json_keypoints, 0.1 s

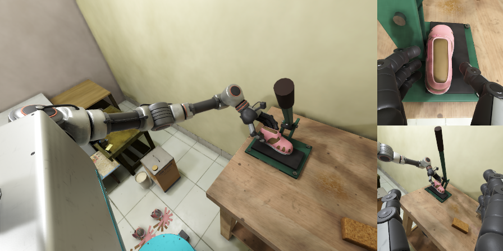R 319 -366 403, 65 75 -7, 72 -59 38, 126, tips 0 -75 145, 23 74 147, 0 74 147, -23 74 147. L 738 33 69, 15 -81 -57, -98 -19 1, 62, tips 0 41 145, 23 -39 147, 0 -38 147, -23 -39 147. Base. Camera 243 -209 674, 32 62 -72, 81 -57 -14
{"right": {"points": [240.7, -456.5, 411.8, 266.6, -323.2, 375.8, 371.4, -408.7, 431.2], "thumb": [0.0, -75.3, 145.1], "index": [23.0, 73.6, 146.7], "middle": [0.0, 73.6, 146.7], "ring": [-23.0, 73.6, 146.7]}, "left": {"points": [720.4, 130.1, 137.2, 698.0, 25.6, 68.9, 778.5, 41.1, 68.1], "thumb": [0.0, 41.3, 145.2], "index": [23.0, -38.9, 146.8], "middle": [0.0, -38.4, 146.5], "ring": [-23.0, -38.7, 146.7]}, "base": [0.0, 0.0, 0.000]}

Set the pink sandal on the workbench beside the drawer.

{"right": {"points": [240.7, -456.2, 412.1, 266.6, -323.0, 376.0, 371.4, -408.5, 431.4]}, "left": {"points": [720.4, 130.2, 137.8, 699.4, 26.0, 69.4, 777.4, 41.1, 68.7], "thumb": [0.0, 38.6, 145.2], "index": [23.0, -36.2, 146.7], "middle": [0.0, -36.0, 146.5], "ring": [-23.0, -36.3, 146.7]}}
